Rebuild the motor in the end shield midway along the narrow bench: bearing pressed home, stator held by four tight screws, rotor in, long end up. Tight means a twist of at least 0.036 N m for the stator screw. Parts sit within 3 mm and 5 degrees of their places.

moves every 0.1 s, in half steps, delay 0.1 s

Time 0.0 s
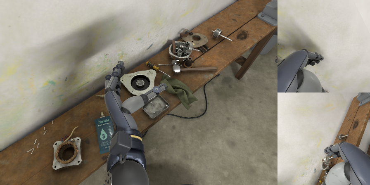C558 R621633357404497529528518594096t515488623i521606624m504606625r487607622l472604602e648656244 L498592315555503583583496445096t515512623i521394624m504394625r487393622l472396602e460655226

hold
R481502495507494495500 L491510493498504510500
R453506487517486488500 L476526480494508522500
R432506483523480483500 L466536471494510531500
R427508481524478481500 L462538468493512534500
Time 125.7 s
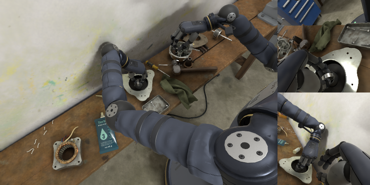C558 R535650397454587479411454505010t515534625i524560626m507559626r490540566l478539560e641663388 L492691383500600500401500489007t515465625i524443626m506442625r490460566l478461559e483631308

L499502498t501491497i499505498m500503498r500499498l501499498
Lt501488496i499506498m500505498r500500497
L500498500l501499497
L500492500m499506498r500500497
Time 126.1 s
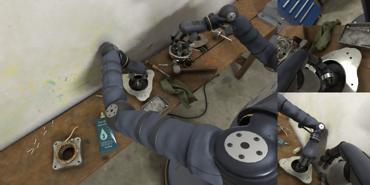C558 R535650397454587479411454505010t515534625i524560626m507559626r490540566l478539560e641663388 L492691383500600500401500489006t515463624i524443626m507441625r490460564l479460557e483631308

L500484500r500500497l500500498
L500478500r500500497l500500498
L500474500i499506498m500505498r500500497l500500498
L500474500
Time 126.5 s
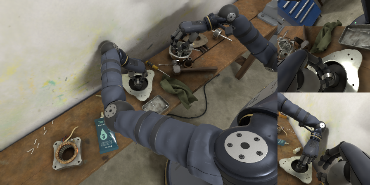C558 R535650397454587479411454505010t515534625i524560626m507559626r490540566l478539560e641663388 L492687383500600501401500489005t515463624i524443626m506442625r490460560l479460555e482630308

L500478500r500499497l500499498
hold
hold
Lt502490497r499499499l500499498
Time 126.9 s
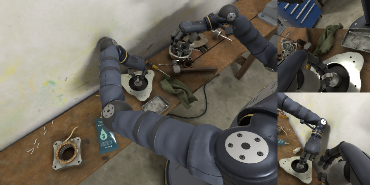C558 R535650397454587479411454505010t515534625i524560626m507559626r490540566l478539560e641663388 L492684383500600501401500489005t515463624i524443626m506442625r491459557l479459552e481629307

hold
L498498494501494497500
L495494483508482492500r500498499e478506455
L491490473513474490500
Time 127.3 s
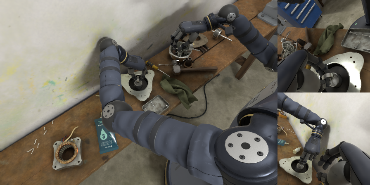C558 R535650397454586479411454505010t515534625i524560626m507559626r490540566l478539560e641663387 L492684382502600501401502486006t515463624i524443626m506442625r490458557l478458551e479629303

L488488468514470487500
L488488468513468486500
L491490469514468487500
L491494469514468487500
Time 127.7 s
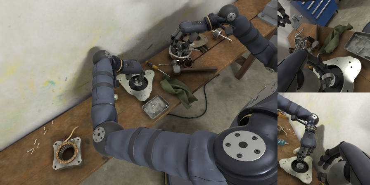C558 R535650397454587479411454505010t515534625i524560626m507559626r490540566l478539560e641663387 L490681376509599513407513465006t515463624i524443626m506442625r490457556l478458551e475633285

L490498467514468487500
L490502465514468487500
L490504465513468486500
L490504467513468486500
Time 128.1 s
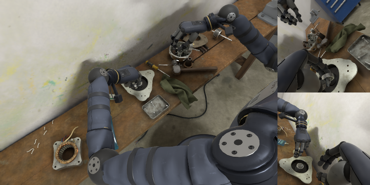C558 R535650397454587479411454505010t515534625i524560626m507559626r490540566l478539560e641663387 L488681369513596526420525446005t515463624i524443626m506442625r490457556l478458551e475637268

L490504467514468487500
L490506467514468487500
L490506465514470487500e514502426
L490506465514470487500e517498428
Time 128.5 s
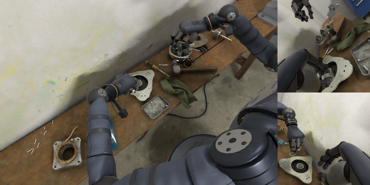C558 R535650397454586479411454505010t515534625i524560626m507559626r490540566l478539560e641663387 L486682363515591538438539432005t515463624i524443626m506442625r490457556l478458551e478639251

L490506467514468487500
L492506466514468487500
L492506466514468487500
L492506466514468487500
